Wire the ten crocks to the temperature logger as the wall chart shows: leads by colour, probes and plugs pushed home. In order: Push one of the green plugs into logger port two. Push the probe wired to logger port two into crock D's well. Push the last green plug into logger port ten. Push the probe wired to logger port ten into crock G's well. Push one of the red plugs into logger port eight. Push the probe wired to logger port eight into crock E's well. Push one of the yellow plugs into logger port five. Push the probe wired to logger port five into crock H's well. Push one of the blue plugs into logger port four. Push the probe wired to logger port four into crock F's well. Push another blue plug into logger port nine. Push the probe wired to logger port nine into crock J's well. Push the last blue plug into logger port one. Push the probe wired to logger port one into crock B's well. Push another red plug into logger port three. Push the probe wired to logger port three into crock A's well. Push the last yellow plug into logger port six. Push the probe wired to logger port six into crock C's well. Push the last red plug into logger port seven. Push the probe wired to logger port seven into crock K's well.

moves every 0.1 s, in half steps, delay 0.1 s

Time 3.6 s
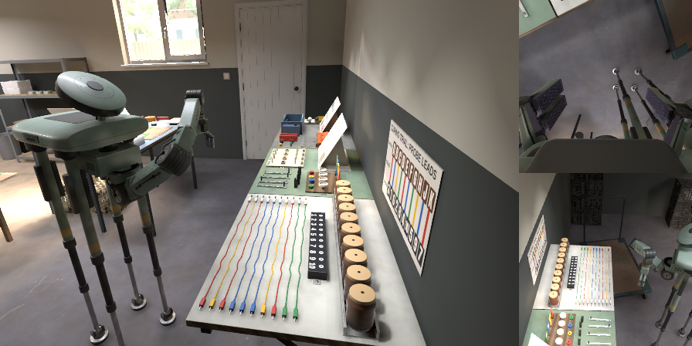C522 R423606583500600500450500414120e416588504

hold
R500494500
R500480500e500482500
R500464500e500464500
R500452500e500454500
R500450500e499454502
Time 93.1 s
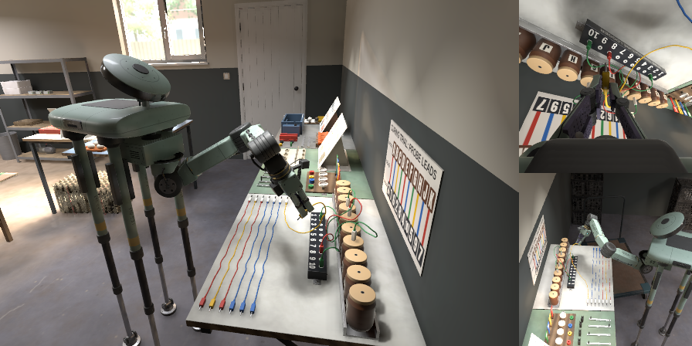C522 R528612455550584519464500593011e479576531

R535508560511508465500
R531514558511506465500e499512560
R531518558511506465500e504526558
R530524556511504465500e500522554
R528534552510502462500
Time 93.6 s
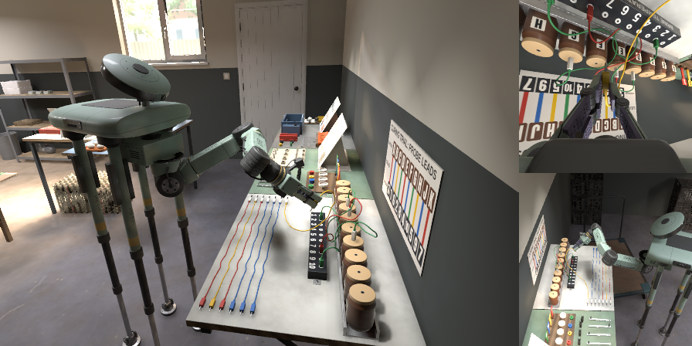C522 R537614472576561521473500596011e479581548

R524542550510502462500e503528539
R522552545509502464500e512548535
R520566541509500464500e513548518
R514582534509498469500
R508590524506498474500
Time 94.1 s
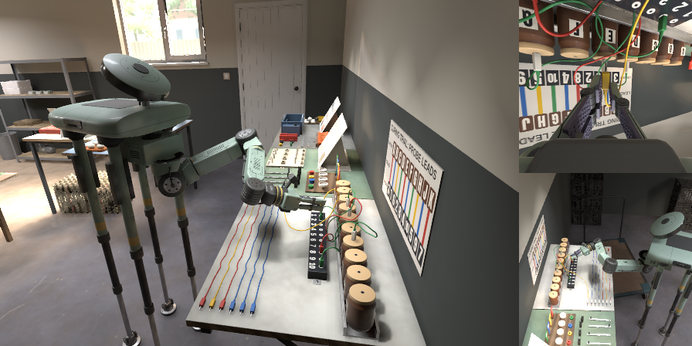C522 R544627485592530524474500597011e480590558

R504582513505498482500
R502562505e512520477
R502530501e504500484
R500510500
hold
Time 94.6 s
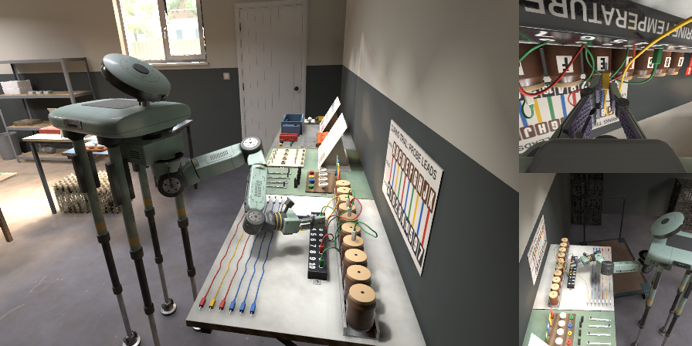C522 R545645489595515526473500596011e484597554

hold
R496518503499500497500
R496536504
R499534502498500499500
R500524500
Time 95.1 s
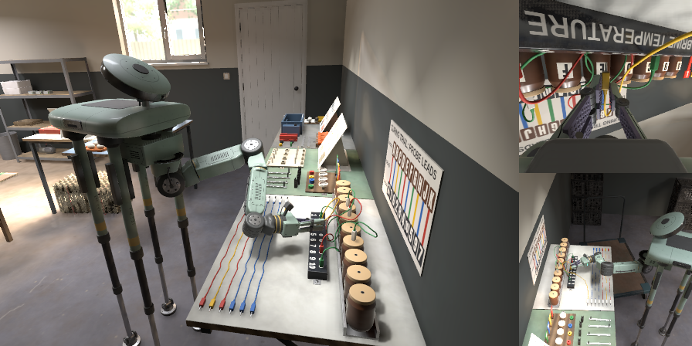C522 R544649489595515526473501596011e485600554

R500518500499500502500
R502522501498500504500
R502528501499500506500
R502528501
R502526501
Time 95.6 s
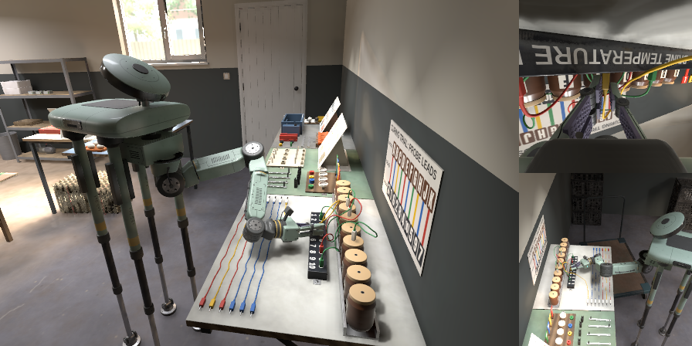C522 R544653489595516526473502596011e486603554

hold
R500508500500500504500
R500500500502500501500
R500498500
R500496500
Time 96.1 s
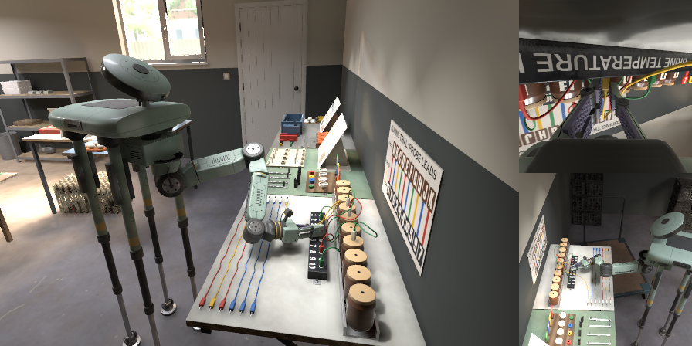C522 R544654489595515526473502596011e486604553

hold
hold
R500496500498500499510
R500496500499500497509
R498498499501500498500
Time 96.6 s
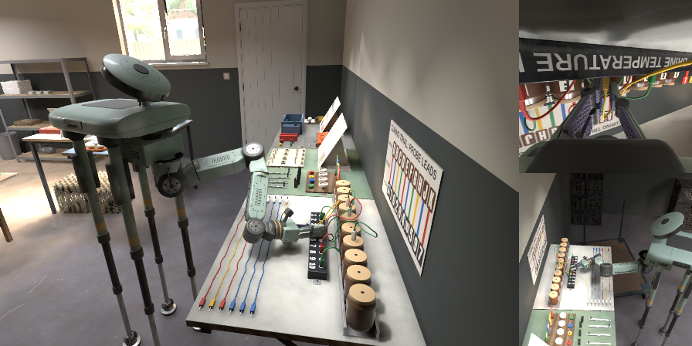C522 R544654489595516526473502596011e486603554

hold
R488500496
R470496494
R448490487
R433486482
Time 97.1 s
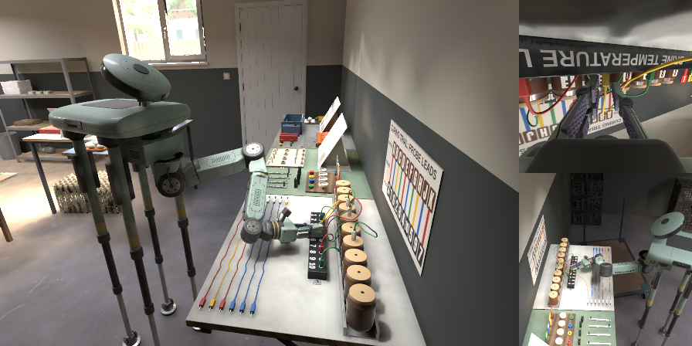C522 R541653488595515526473502596020e486603553

R438480489498496508500
R458468503496492521500e493472505
R478460525495488529500e482446522
R484460541493484532500e477450542
R486464554488482532500e474472556
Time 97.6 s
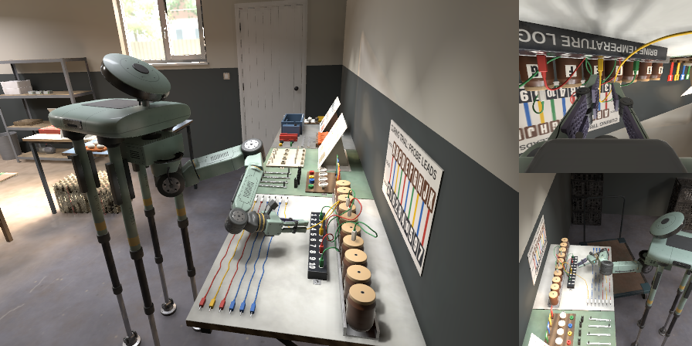C522 R528646488591528530469500595020e484597553

R493466563487482531500
R495468576487482529500e463478573
R495476580487480529500e456466570
R494482582486478529500e455476567
R497486586485476526500
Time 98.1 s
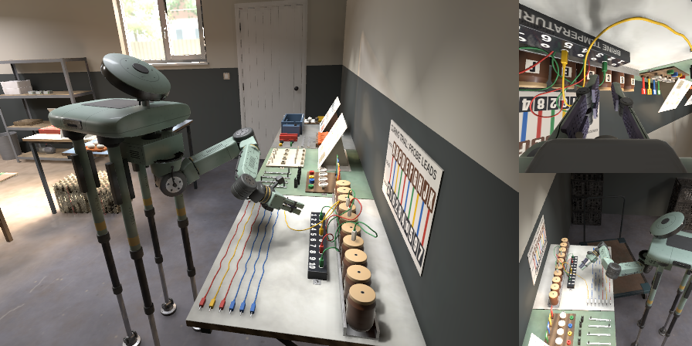C522 R525637508571559540451500587020e472589575

R496490588484476523500
R496494592484474523500e457510563
R495500589485474521500e449484553
R495506589484472519500e449486548
R493510586483470516500e457504546
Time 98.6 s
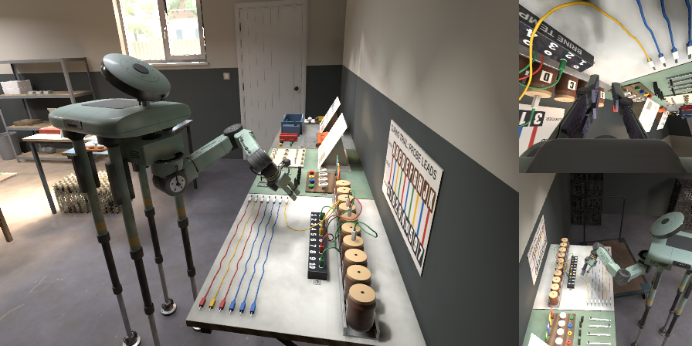C522 R524636530549577542434500575020e462589589

R492514583484468514500
R493516581487468513500
R492520574487466512500e466500528
R494524566487466507500e465484520
R494526560490464506500e476496517
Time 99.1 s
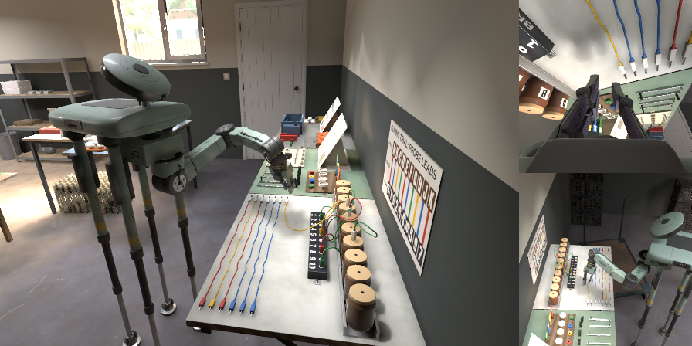C522 R522640552525588541415500553020e452592599

R496526552491464504500e489512512
R497528546495462502500e496514509
R500526536497466501500
R500520522500474500500
R501512512500484500500
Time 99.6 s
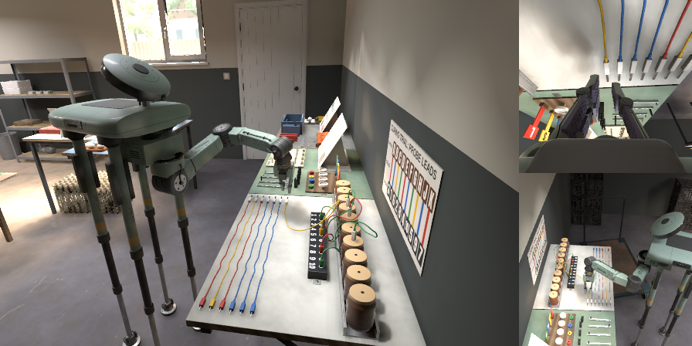C522 R520647566509591540402500522020e449593603

hold
hold
hold
hold
R502534501
R504566500500502500500
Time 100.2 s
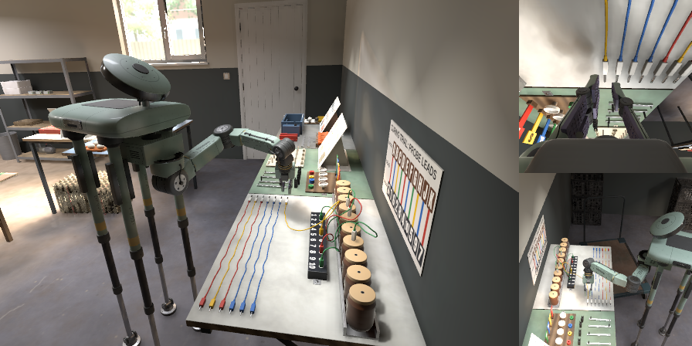C522 R521648567506591540401500515020e449594602

R503566499
R501550498e503520504
R500532500e501510503
R500518500e498506504
hold
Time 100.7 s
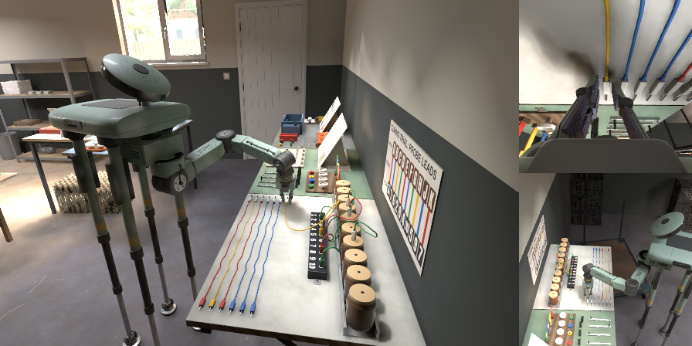C522 R521662567506591540401500516020e451601603

hold
R500502500500500500480
hold
hold
R499500502
